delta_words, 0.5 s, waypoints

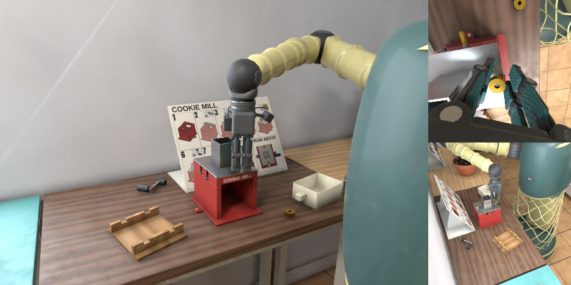R 71 310 793, -1 100 0, -1 0 -100, 27. Base. Camera 469, 0 30 95, 100 1 0

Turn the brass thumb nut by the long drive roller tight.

R left 7 near 12 tipnear 1 cw 57 close 6
